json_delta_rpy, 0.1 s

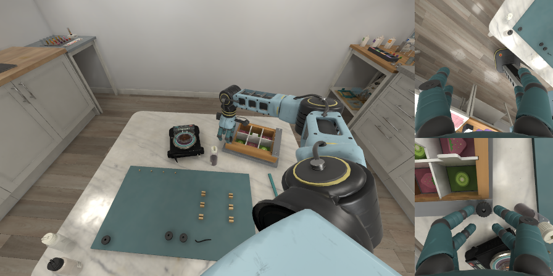R 460 -503 93, 0 0 -100, -39 92 0, 31, tips 19 -23 131, 19 24 131, -19 23 131, -19 -23 131. L 359 370 475, 0 0 -100, -19 -98 0, 112, tips 19 66 131, 19 -66 131, -19 -66 131, -19 66 131. Base. Head -43 46. Camera 112 -56 653, 51 -48 -71, -68 -73 0

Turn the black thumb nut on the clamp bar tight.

{"right": {"position": {"x": -2.5, "y": 2.2, "z": 0.1}, "rotation": {"roll": 0.0, "pitch": 0.0, "yaw": 11.5}, "grip": 0.27}}
